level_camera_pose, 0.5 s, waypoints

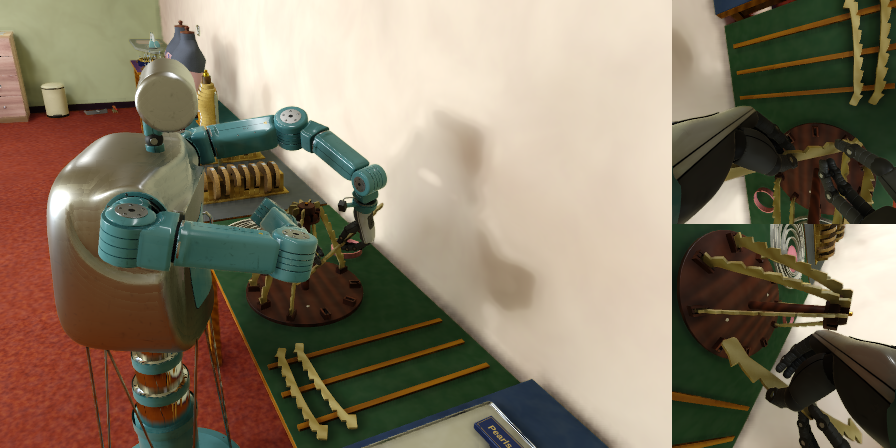R -24 707 1234, 70 70 -9, -3 16 99, 28, tips 16 25 125, 21 67 125, 4 68 125. L 48 662 1244, -61 67 42, -68 -72 15, 3, tips 15 -38 125, 21 -57 126, 4 -56 126. Base. Camera 950, 2 44 90, 100 -4 0
R494677559570570491497516599028t500500500i500500500m500500500 L512665561439567542432428515003t500500500i500500500m500500500 B500500500

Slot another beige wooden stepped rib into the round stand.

R488673556566574488504512599032t499498500i500502500m500502500 L512666563438568540429430509000t500496498i500502499m500502499
